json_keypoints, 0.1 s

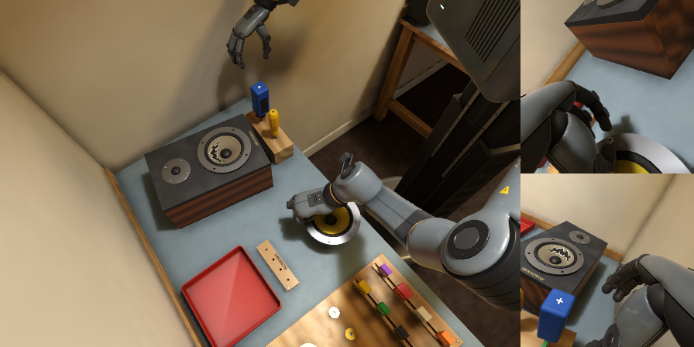R 494 -296 273, 2 25 -97, 96 26 9, 64, tips 17 6 123, 27 87 125, 6 87 125, -16 87 121. L 439 124 82, 0 0 -100, -99 11 0, 7, tips 18 -30 107, 25 -62 109, 6 -44 74, -13 -40 65. Base. Camera 558 442 928, -2 -48 -87, -98 19 -9
{"right": {"points": [490.8, -325.8, 389.6, 453.2, -307.0, 269.5, 534.3, -284.9, 277.3], "thumb": [17.0, 6.4, 123.4], "index": [27.3, 87.3, 124.8], "middle": [5.6, 87.3, 124.7], "ring": [-16.2, 86.9, 120.9]}, "left": {"points": [438.7, 123.9, 202.3, 426.0, 125.2, 82.2, 452.5, 122.2, 82.3], "thumb": [17.6, -29.9, 107.3], "index": [25.4, -62.4, 109.1], "middle": [5.6, -43.6, 73.6], "ring": [-13.1, -40.4, 65.4]}, "base": [0.0, 0.0, 0.000]}

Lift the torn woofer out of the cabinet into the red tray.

{"right": {"points": [490.9, -325.9, 389.6, 453.2, -307.1, 269.5, 534.4, -285.0, 277.2], "thumb": [17.0, 6.7, 123.7], "index": [27.4, 87.3, 124.4], "middle": [5.6, 87.5, 124.7], "ring": [-16.1, 86.3, 120.8]}, "left": {"points": [438.9, 123.9, 205.1, 426.2, 125.1, 85.1, 452.5, 122.2, 85.2], "thumb": [17.0, -30.1, 107.9], "index": [25.5, -63.0, 108.8], "middle": [5.6, -43.7, 74.2], "ring": [-13.3, -40.4, 65.6]}}
